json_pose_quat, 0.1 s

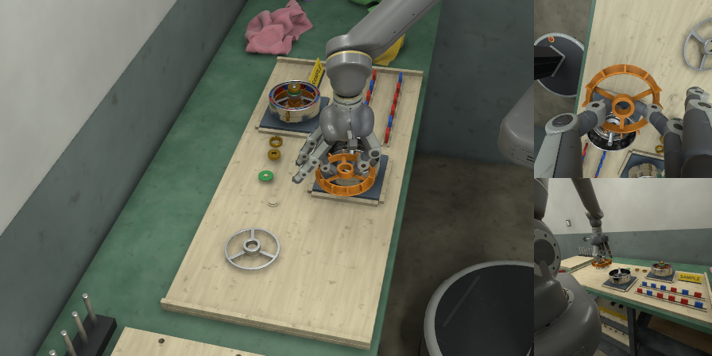R 397 401 157, 0 1 -100, 79 61 0, 30, tips 0 -28 175, 30 106 171, 0 25 178, -30 99 175. Camera -224 1376 1174, 49 -56 -67, -78 -62 -6
{"arm": {"position": [0.397, 0.401, 0.157], "rotation": [0.002, -0.442, -0.897, -0.003], "gripper": 0.030, "thumb": [0.000, -0.028, 0.175], "index": [0.030, 0.106, 0.171], "middle": [0.000, 0.025, 0.178], "ring": [-0.030, 0.099, 0.175]}}

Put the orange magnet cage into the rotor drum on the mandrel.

{"arm": {"position": [0.426, 0.346, 0.156], "rotation": [0.001, -0.443, -0.897, 0.000], "gripper": 0.015, "thumb": [0.000, -0.004, 0.166], "index": [0.030, 0.108, 0.170], "middle": [0.000, -0.011, 0.161], "ring": [-0.030, 0.098, 0.175]}}
